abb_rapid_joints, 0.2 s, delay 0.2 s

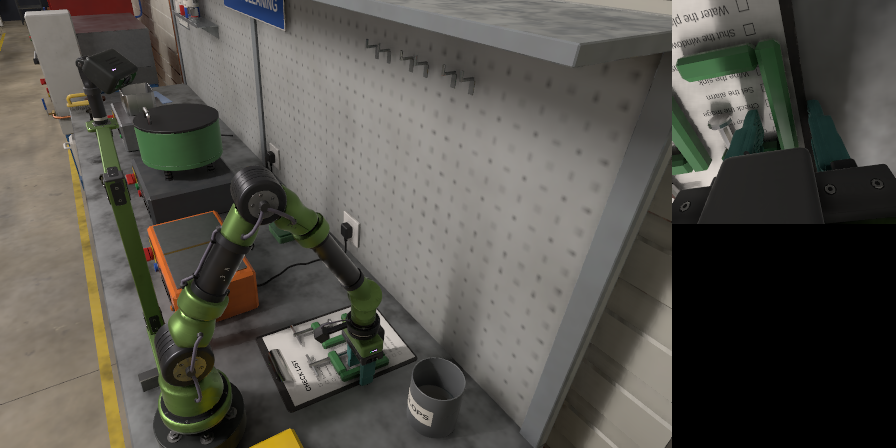R joints 1 25 -7 124 -4 37 -18, 338 -41 17, 0 0 -100, -6 -100 0, 46. Camera -38 -599 826, 41 73 -54, 88 -48 1
MoveAbsJ [1.2,25.1,-6.5,123.6,-4.3,36.7,-17.5], vmax, fine, tool0;
g_MoveTo 45.7;

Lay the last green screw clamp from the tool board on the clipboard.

MoveAbsJ [0.7,22.3,-7.0,123.3,-5.9,40.2,-17.9], vmax, fine, tool0;
